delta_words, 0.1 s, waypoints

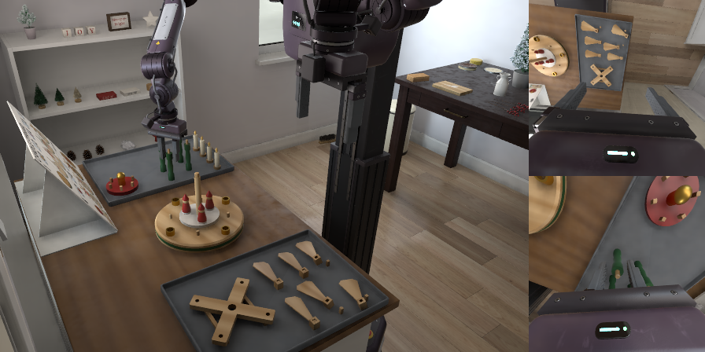R -282 657 1256, -1 100 0, -94 0 35, 36. L 105 292 688, 0 100 0, 56 0 -83, 110. Base. Camera 747, 1 50 87, 100 -2 0

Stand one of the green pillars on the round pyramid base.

R left 1 up 1 tipnear 1 close 36 L right 0 B501500500
